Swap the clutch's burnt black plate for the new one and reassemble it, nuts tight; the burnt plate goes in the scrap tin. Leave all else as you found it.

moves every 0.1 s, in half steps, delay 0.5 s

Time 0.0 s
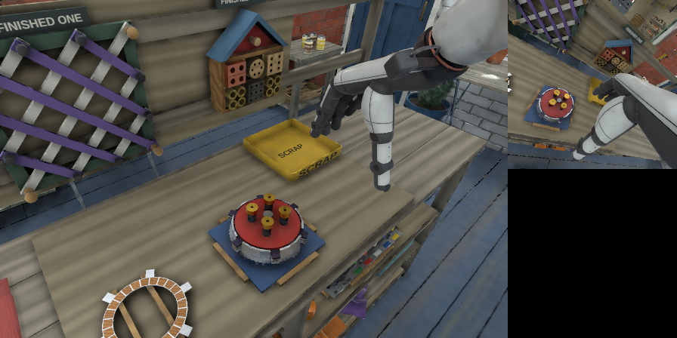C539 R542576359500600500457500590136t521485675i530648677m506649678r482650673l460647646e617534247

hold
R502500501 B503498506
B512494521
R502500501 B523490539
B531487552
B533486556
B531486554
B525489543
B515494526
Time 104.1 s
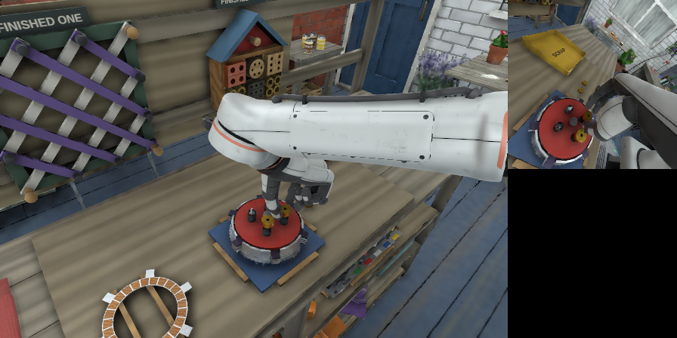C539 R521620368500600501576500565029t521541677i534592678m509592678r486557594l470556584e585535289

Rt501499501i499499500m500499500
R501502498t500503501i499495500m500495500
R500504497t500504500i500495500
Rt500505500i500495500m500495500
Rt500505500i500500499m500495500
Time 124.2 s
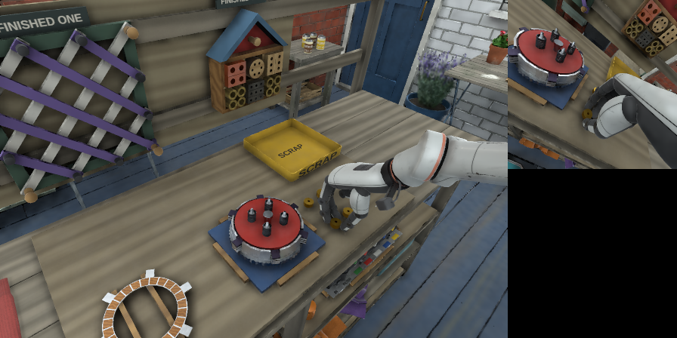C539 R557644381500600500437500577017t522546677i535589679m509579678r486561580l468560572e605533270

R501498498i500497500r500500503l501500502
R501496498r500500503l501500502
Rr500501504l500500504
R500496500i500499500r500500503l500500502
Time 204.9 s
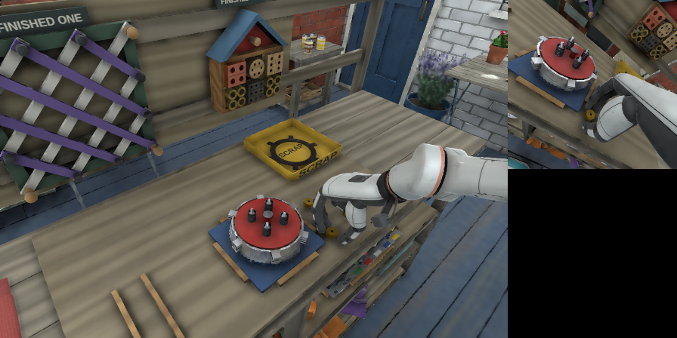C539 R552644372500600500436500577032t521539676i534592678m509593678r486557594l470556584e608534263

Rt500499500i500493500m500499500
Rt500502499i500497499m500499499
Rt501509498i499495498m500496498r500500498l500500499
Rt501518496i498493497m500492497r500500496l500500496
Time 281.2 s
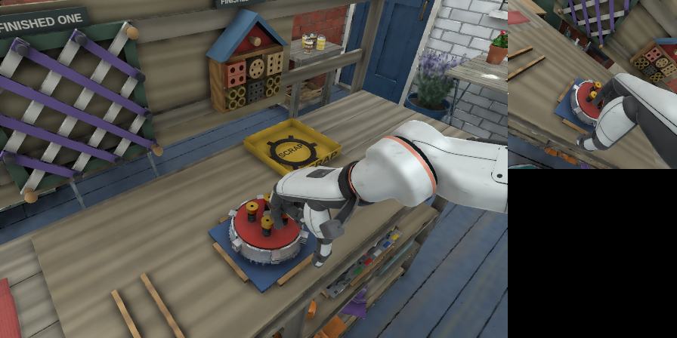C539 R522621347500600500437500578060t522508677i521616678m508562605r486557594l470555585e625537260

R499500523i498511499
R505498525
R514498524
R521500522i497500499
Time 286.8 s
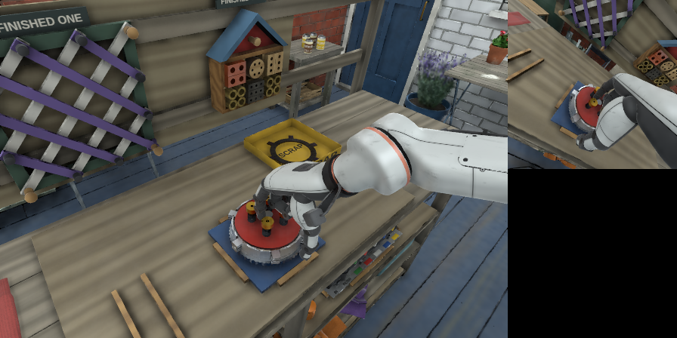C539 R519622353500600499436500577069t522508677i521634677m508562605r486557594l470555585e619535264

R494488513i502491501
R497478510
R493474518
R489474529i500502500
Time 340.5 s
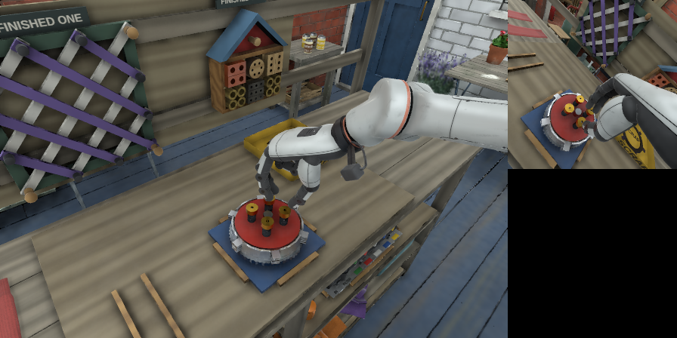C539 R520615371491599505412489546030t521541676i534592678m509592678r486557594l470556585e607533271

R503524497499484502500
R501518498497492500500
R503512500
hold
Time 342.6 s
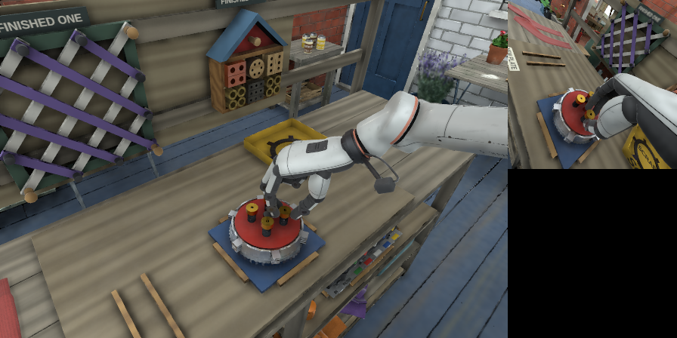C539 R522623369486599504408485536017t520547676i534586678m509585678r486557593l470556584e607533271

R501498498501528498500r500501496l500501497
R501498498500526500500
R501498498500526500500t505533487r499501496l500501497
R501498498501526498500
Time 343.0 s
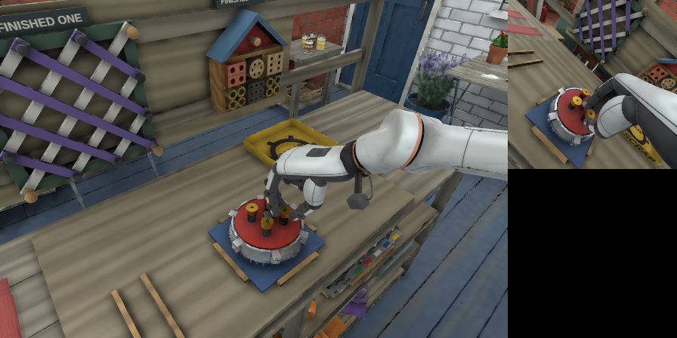C539 R522623369488599509423485563014t520549676i535585678m509585677r486557587l470557579e613534264

R501498498501526498500m499484492r499501497l500501497
R500498500500528500500
R500498500500528500500r500502498
R501498498501534498500
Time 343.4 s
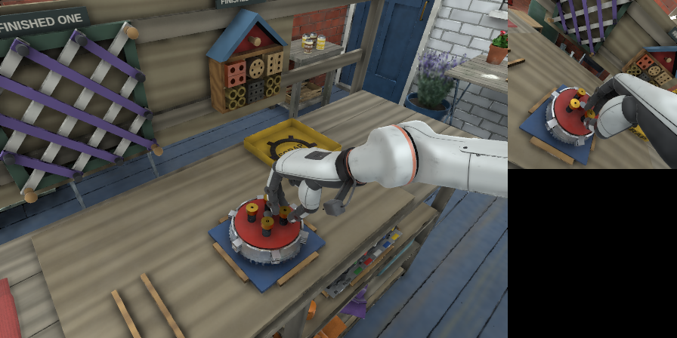C539 R522623368490599511438485577014t521550676i535585678m509585677r486558583l470558575e616535263

R500498500501542498500
R500498500501548498500r499502499
R500496500501552498500
R499496502503554500500
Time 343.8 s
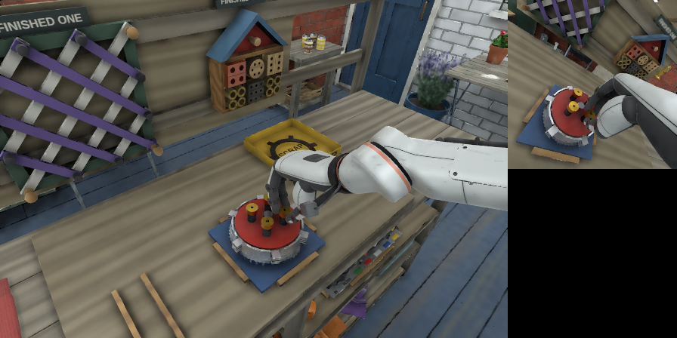C539 R521623368492599513454485588014t521550676i535585678m509585677r486559580l469559573e617535265

R499496502501552498500
R499498502500552500500
R499498502500554500500
R500496500498548499500
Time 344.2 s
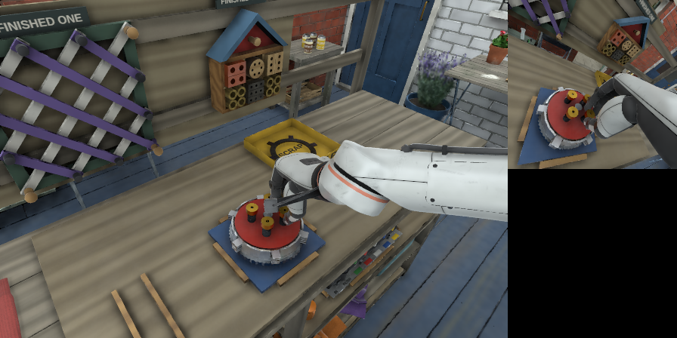C539 R521623368498599515487485598014t521550676i535585678m509585677r485561579l469559572e614533271

R500498500498540499500
R502498501500530497500t506530488i495482493m499485493
R502498501500518497500t506525492i496485495m499488495l500501499
R503498500498510499500
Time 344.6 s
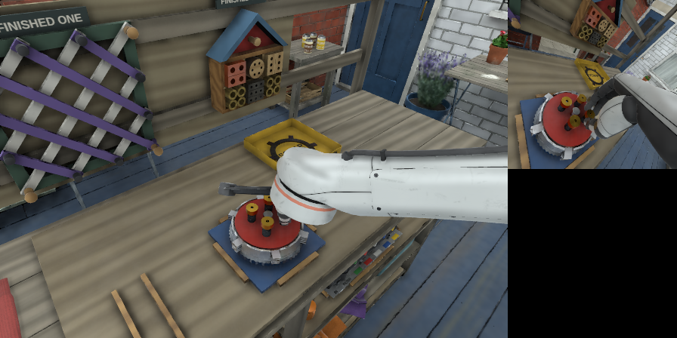C539 R521623368502599516522484596014t520549676i535585678m509585677r485561579l469559572e605532277

R506498499500504500500t506529490i496483494m499486494
Rt507532487i496481493m499485493l501499500
Rt507534486i496480492m499484492
R503498500500500500500
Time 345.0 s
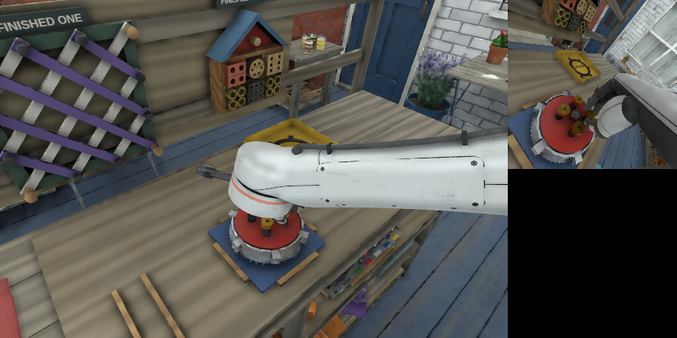C539 R520623368507599514548484586014t520549676i534585678m509585677r485561579l469559572e592533283

hold
hold
hold
hold
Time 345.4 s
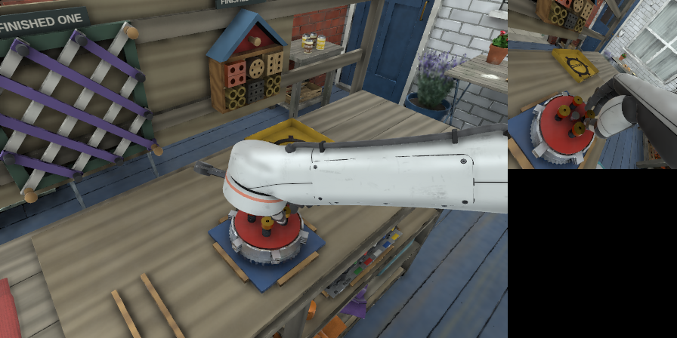C539 R520623368507599514549485586014t520549676i535585678m508584677r485561579l469559572e592533284

Rt506529489i496483494m500487494
R503496500t502512497i498493498m500494498
R503494500t500499500i500501500m500501500l500500501
R503492500t500499500l500500501
R503486500500498500500t500499499i500501499m500502499l501500500
R503476500500494500500t500499500i500502500m500502500l501500500
R501472498499480502500t501496500i500504500m500504500r500500501
R500472500499466502500t501495500i499505500m501504500r500500504l500500504
R499478502497454500500m501504500r500499506l501499505
R493486502496446502500t501498500r500497510l501497509
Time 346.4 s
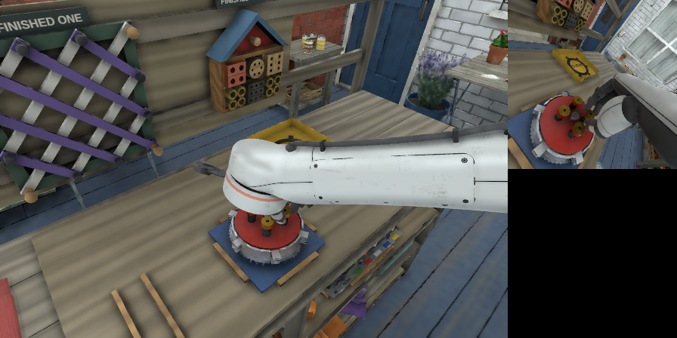C539 R520622368507599514549485586019t520547676i535587679m508586678r485561579l468559572e592533283

R490492502496440502500r500498506l501498505
R490496502496438502500r500500504l500500504
R489498504496438502500r500500503l501500502
R487500503496440502500l501500502
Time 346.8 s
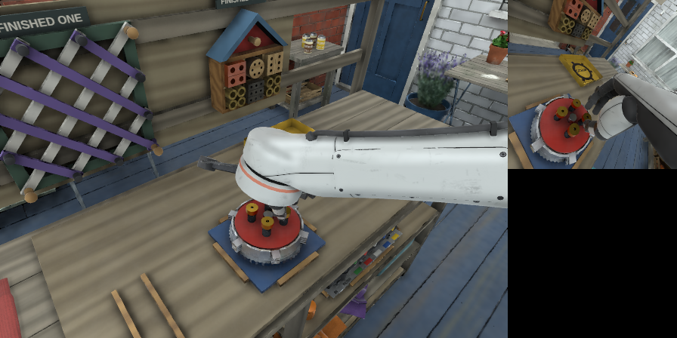C539 R520616368504599514532486594027t520542676i534591678m508590677r485561582l468559574e601532279

R490500502497446503500
R490498502499452502500r500499502l501499501
R490498502499456502500
R492498504499460502500l501499501
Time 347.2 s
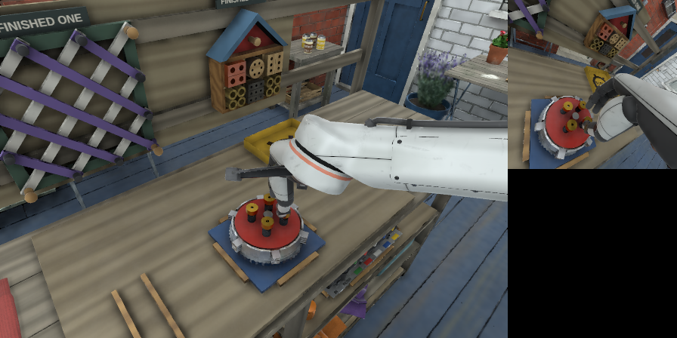C539 R517615369499599511487489599030t521541676i534592678m509592678r485559590l469557581e611533273

R492500504496460502500
R492500504496460502500
R490500502497460500500
R490500502497460500500
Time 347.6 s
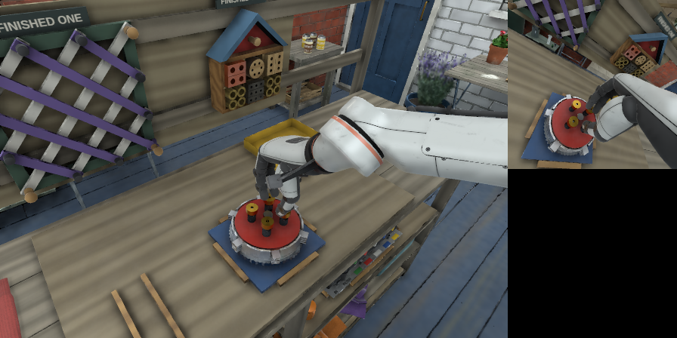C539 R514615369496600508450492586030t521541676i534592678m509592678r486558593l470556584e612533270

R490500502497458500500
R489500504497454500500
R487498503497450500500
R485500503497446497500
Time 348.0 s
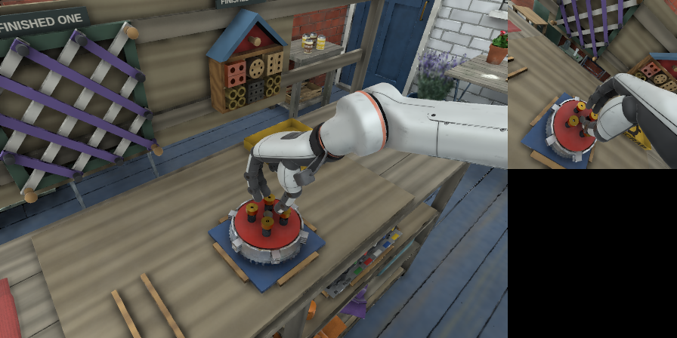C539 R512615370495600505427493568030t521541676i534592678m509592678r486558593l470555584e609533272

R485500503497440497500
R485502503497438497500
R485502503497438497500
R485504503497440497500
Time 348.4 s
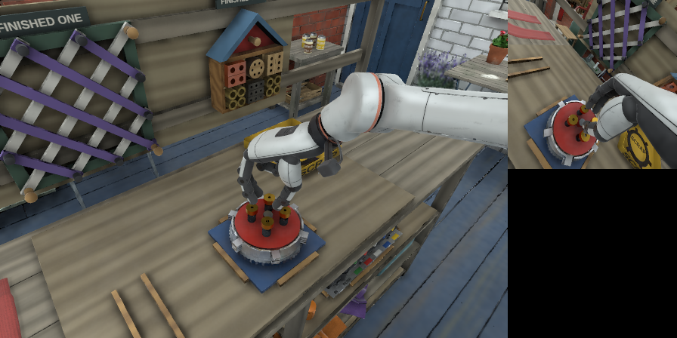C539 R510615370496600503408495540030t521541676i534592678m509592678r486558593l470555584e603532279

R486508504497444497500
R489516501497456497500
R493524499498472499500
R498524499498486499500
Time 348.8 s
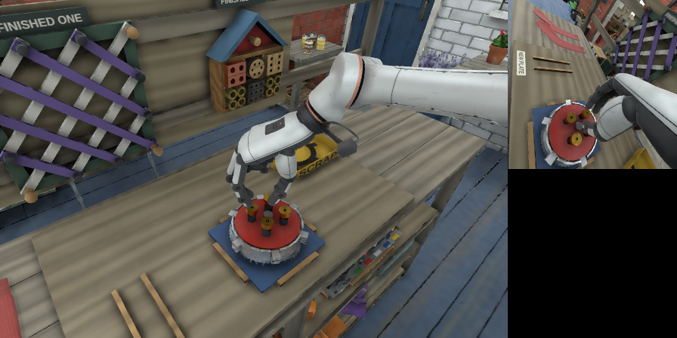C539 R506615371498600501400498495030t521541676i534592678m509592678r486558593l470555584e594534293

R501518498498494499500
R501510498
hold
Rt500499501
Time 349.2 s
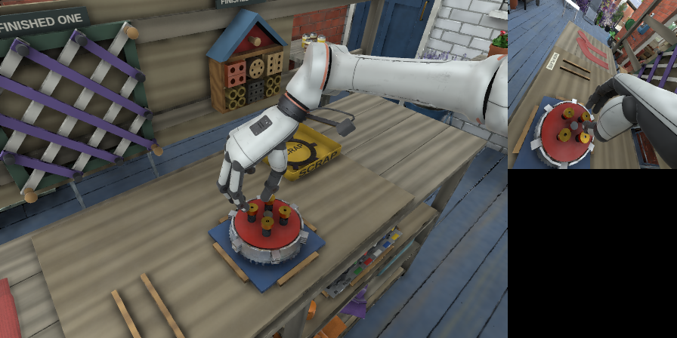C539 R503617371500600500409500459030t521541676i534592678m509592678r486558593l470555584e586538304

hold
hold
Rt500499500
Rt500501500i500499500
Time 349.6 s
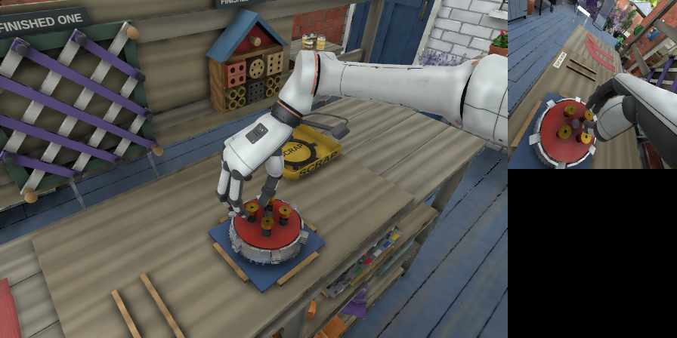C539 R503621371500600500411500455029t521542676i534592678m509592678r486558593l470555584e585539306

R503500500t500505500i500495500m500496500
R503502500
R504502498t500505500i500495500m500496500
Rt500501500i500495500m500496500
R501500498500508500500i500499500m500496501
R501500498500520500500t501510497i499495498m500497498r500500499
R504498498502534501500t503525492i498489496m500492496r500500496l500501497
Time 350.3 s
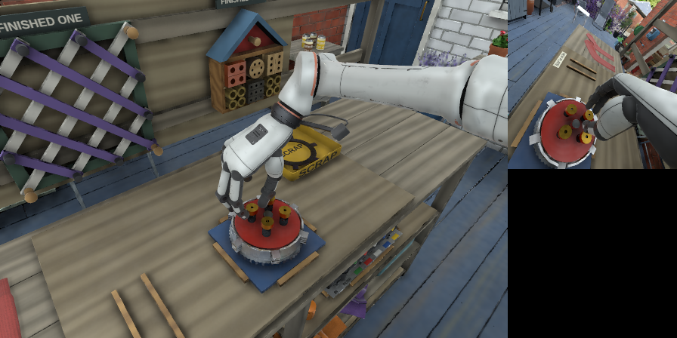C539 R503621372500600500411500455027t521543677i534591678m509591678r486558593l470555584e585539306

R504498498502548501500t504537486i497483494m499486493l501500496
R503496497502552501500t505536486i497483494m499486494r500500496l501501496
R501496498502552501500t507535486i496482493m499485493r500500496l501501496
R501496498502552501500r500501496
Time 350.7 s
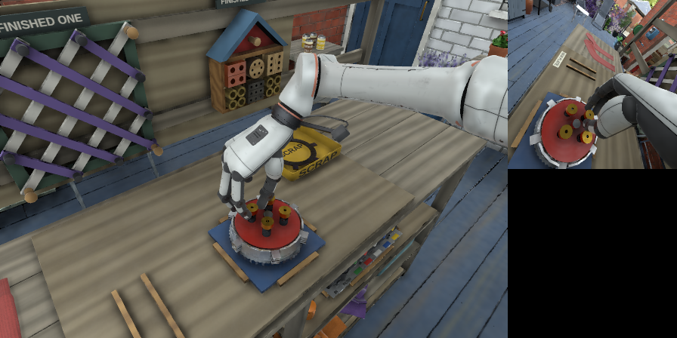C539 R503622371500600499409500458020t521545677i534586679m509586678r486558593l470555584e585538305

R500496500503554500500t511534486i496483494r500501496l500501497
R500496500503554500500t512534486m500484493r500501496l500501497
R502498501503552500500
R502498501503550500500t514535486r500501496l500501497
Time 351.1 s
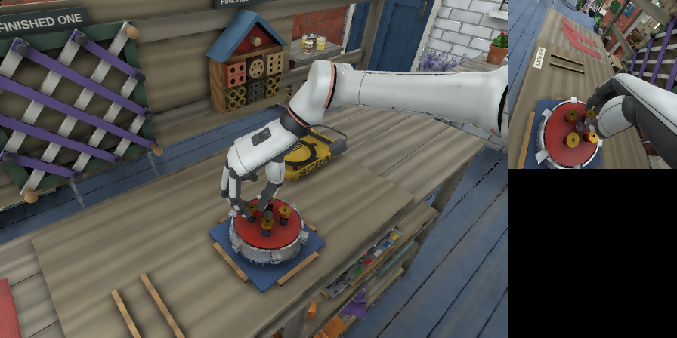C539 R504622371500600499401500489013t517550676i535585678m508585677r486557589l470556580e591535297

R502498501503548500500
R502498501503542500500
R502498501501530498500t515535486r499502498l500501499
R503498503501520498500
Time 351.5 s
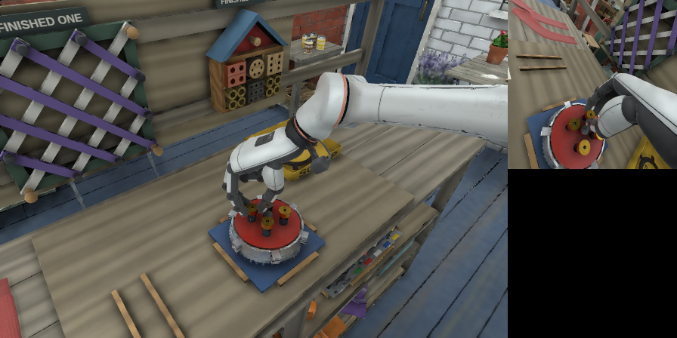C539 R504622371500600499404500529013t515550675i535583677m508585677r486558584l469558576e597533287

R502498501500500500500
Rt517535485r500501499
hold
hold
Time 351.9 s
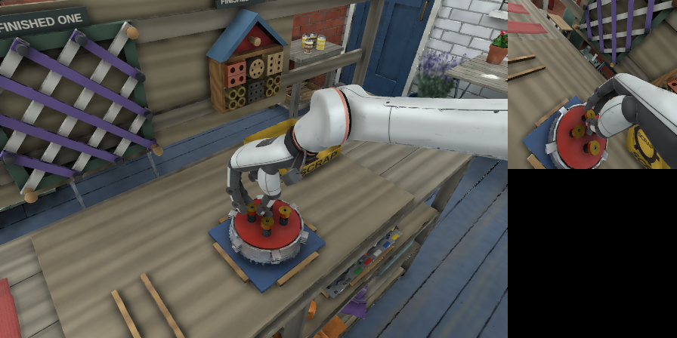C539 R503622370499600500421500561012t515551676i535583677m508586677r486559581l469559573e601532281

Rt517535485i495483493
Rt516533487
Rt508516495i498492497m500492497
Rt499500500i501500500m500499500
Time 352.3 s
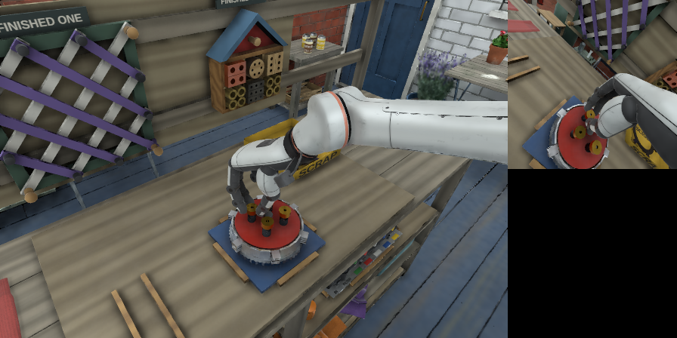C539 R503622370499600500422499562013t516550676i535583678m508585677r486561579l469560572e601532281

R502496501t500499500i500501500m500501500
Rt500499500i500502500m500502500
R503492500t501499500i500502500m500502500
R504484498500498500500t501498500i500503500m500503500
R507476495502492501500t503493500i499506500m500506500r500499502l500500503
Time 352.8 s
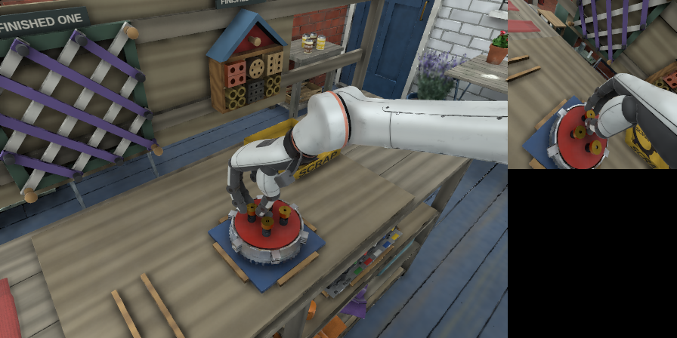C539 R503622370499600500422499562014t517549676i535584678m508586677r486561579l469560572e601532281

R509472492502484504500t504494500i498506500m500504500r500497509l501497507
R514476486503472505500i499503500m500501500r500498506l502495506
R522486479504464508500r500496506l501497506
R526494475502458510500t501500500r500498505l500501504
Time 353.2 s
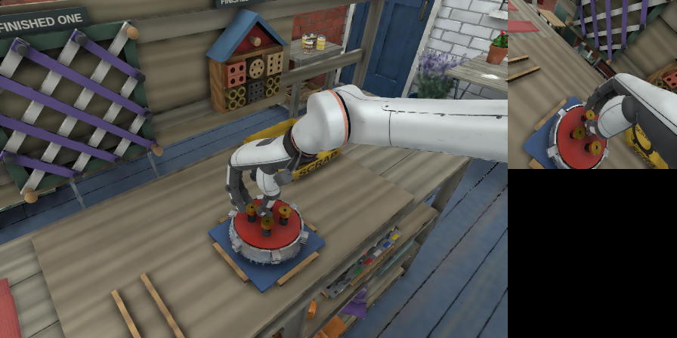C539 R503621370499600500422500563019t516547676i536587678m508588678r486561579l469560572e601532280

R526498475502456510500r500498504l500501504
R525504476502456510500i499500500r500500503
R521514481500458510500r500501502
R517520486500464510500r500501502l501499501
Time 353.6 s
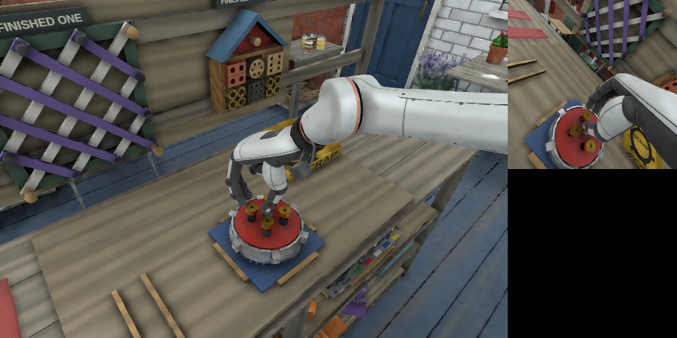C539 R505616368496600502413496549030t520541676i534592678m508592678r486558586l469556579e604532277

R509524492498478506500r500501502l501499501
R507524495497490503500
R503520497497496500500
R501514498
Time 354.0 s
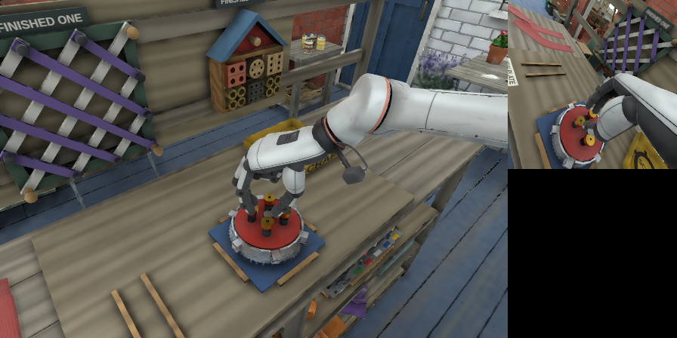C539 R510616363488599503402488518030t521541676i534592678m508592678r486556591l469556583e604532276

hold
hold
hold
R503502500t500503500i500497500m500497500
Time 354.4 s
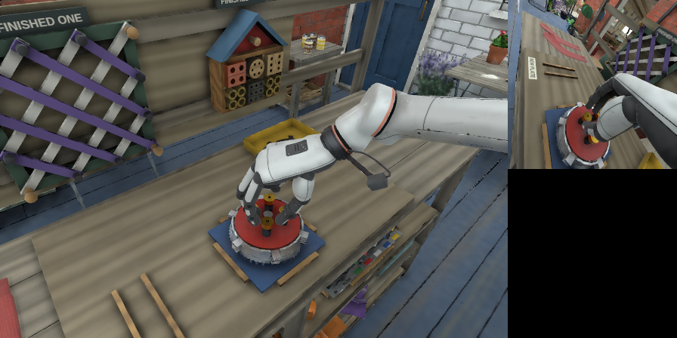C539 R512621361484599501401484504030t521541676i533592678m508592678r486557593l470555584e603532279

R503504500t500504500i500496500m500496500
Ri500496500m501496500
R503500500500502500500t500503500i500496500m501496500
R503498500500512500500t500503500i500501500m500496500
R501498498500524500500t500503500i500501500m500495500
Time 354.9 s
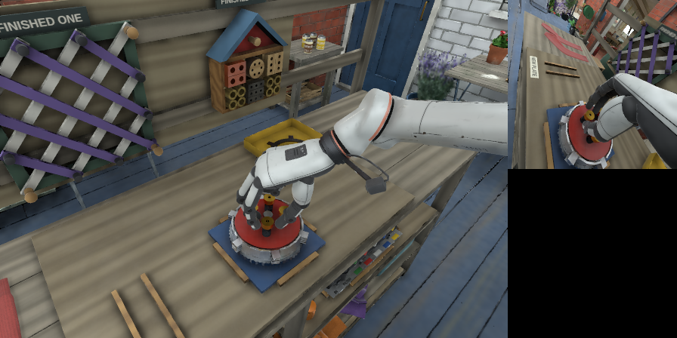C539 R512622361484599500401484504030t521541676i533592678m508592678r486557594l470555584e602532280

R501498496500536500500t500500501m499500500
R501500496501546498500t502511497i499492498m500495497r500500498l500500499
R501500496501546498500t504525491i498486496m499488494r500500496l501500496
R501500496503544500500t505535486i498482494m499482492r500500496
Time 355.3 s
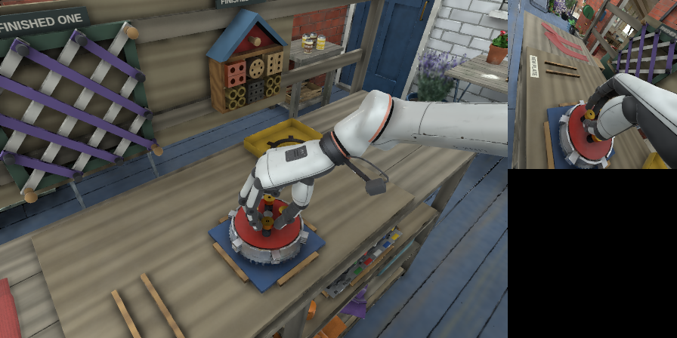C539 R512623361484599500401484506021t521545676i534588678m509587678r486557594l470555584e603532278

R503500497502538501500r500500496l501501496
R502500501500500500500t507534486r500500496l501501496
Rt508533487r500501496
R500500500i496483494m498482492r500501496l500501497
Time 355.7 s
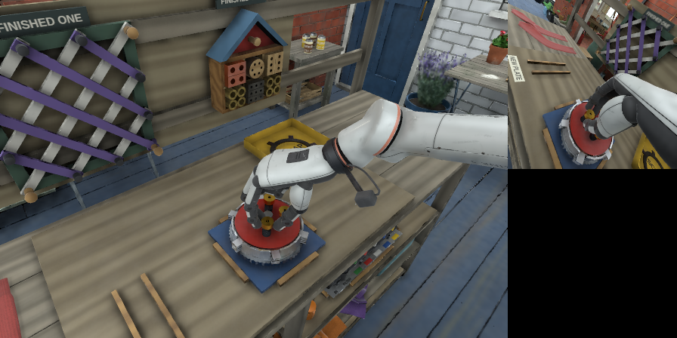C539 R512623361486599504407485534018t520547676i533587678m509586678r486557593l470555584e609533270

Rr500501496l500501497
hold
Rr499501497l500501497
R501500498498508499500
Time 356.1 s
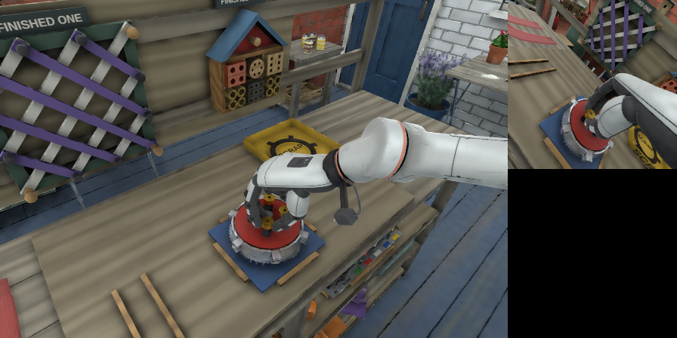C539 R512623361486599508413484546015t519549676i534586678m509585678r486557588l470556579e611533267

R501500498498518499500i498482494m500484492r499502498l500501498
R501500498498526499500
R500500497500528500500
R501500496500528500500r500502499l500501499
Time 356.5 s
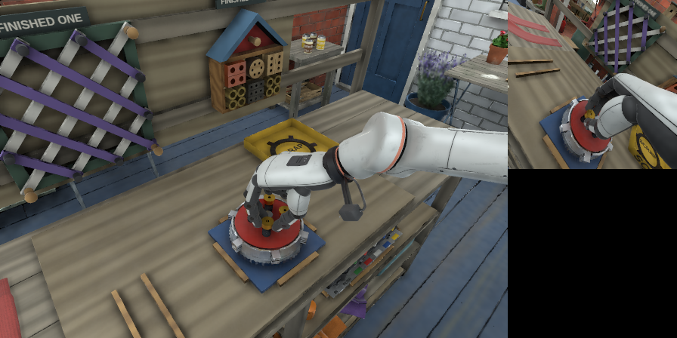C539 R512623361486599507411484544015t520548676i533586678m508584677r487558583l470558575e611533268

R501500496500528500500
R500500497500526500500
R500500497501526498500
R500500497501526498500
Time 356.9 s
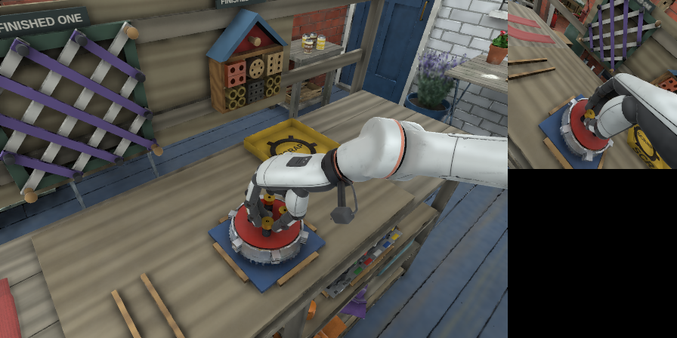C539 R512623361487599508418485556015t520549676i534586678m509584677r486559580l469559573e614534266

R500500497501528498500
R500500497500532500500
R500500497500534500500
R498500496501538498500
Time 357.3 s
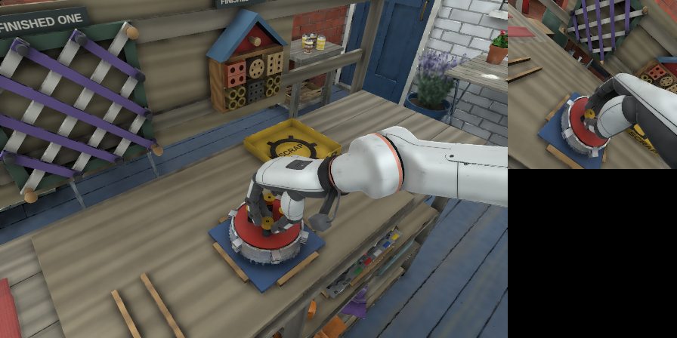C539 R512623361489599510431485571015t520549676i534586678m509584677r486561580l469560572e616534266

R497500497501544498500
R497498497501548498500t508533487m499483492
R497498497501548498500
R496498499501548498500
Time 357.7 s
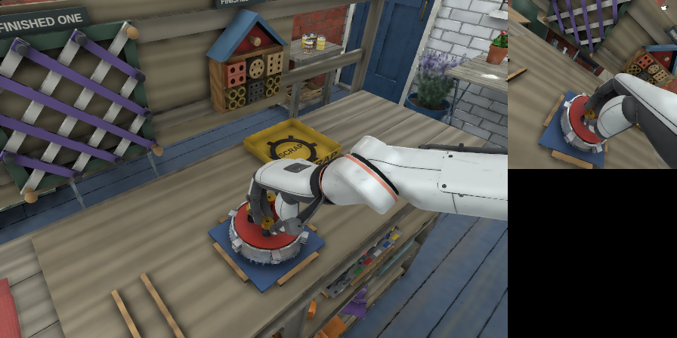C539 R512623360491599512449485585015t520549676i534586678m509584678r486561580l469560572e617534268

R496498499501548498500i496481493
R496498499500548500500
R496498499500546500500
R496498499500542500500
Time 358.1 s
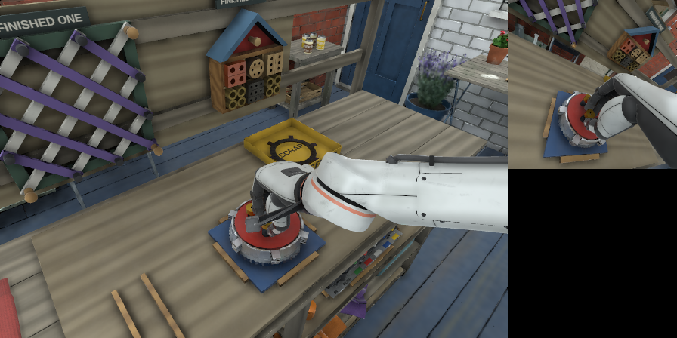C539 R512623360496599514479485597014t520549676i535586678m508584677r486561580l469560572e612533274

R497498500500534497500
R497498500500524497500
R499498502500516500500t511533487m500486493
hold
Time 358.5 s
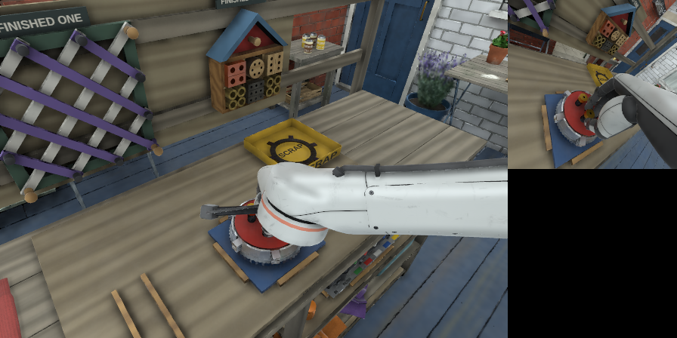C539 R511623360501599515514485598013t519549675i535586678m508582677r486561580l469560572e600532279

R500498500500504500500
hold
hold
Rt508522493i496487496m500490496
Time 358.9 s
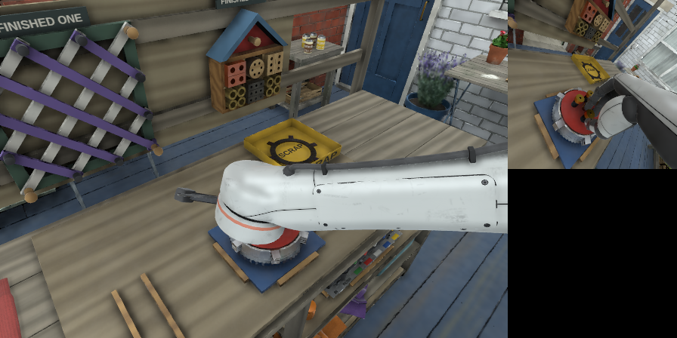C539 R511623360505599515535484592013t518550675i535586678m508582677r486561580l469560572e592533282

R499496502t502505499i499497499m500498499
Rt500499500i500501500m500501500
R500494500t500499500i500501500
R500486500500498500500t501499500i500502500m500502500
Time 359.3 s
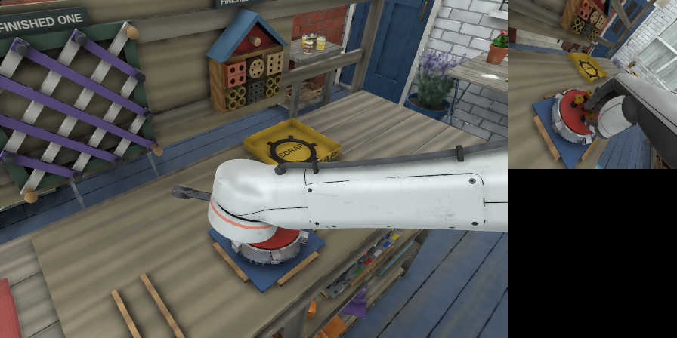C539 R511623360505599515537484591014t518549675i535586678m508583677r486561580l469560572e592533282

R502476501500494500500t501498500i500502500
R503468503500482500500t502495500i500505500m500506500r500499502l500499502
R507468504500468500500t503494500i499504500m500506500r500498506l501496504
R513478506499454502500t503496501i499502500r500498505l501498506
R518486510499446502500r500498509l502497505
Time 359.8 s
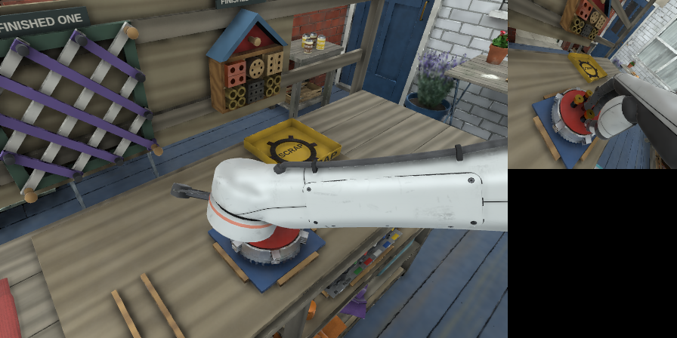C539 R511622360505599515537484592019t517547676i535588678m508586678r486561580l469560572e592533282

R520492514500442500500l501499507
R521496515502440501500m501500500r500499507
R521500512500444503500r500500503l500501504
R519500511500448503500r500500502l500500502
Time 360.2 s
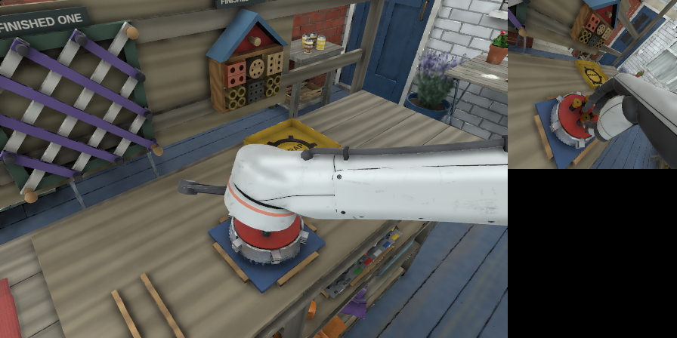C539 R512616361502599515515485598030t520541676i534592678m508592678r486559585l469557576e602532279

R517498511500454503500
R512496510500464503500
R511498509500470503500
R509500508499472502500
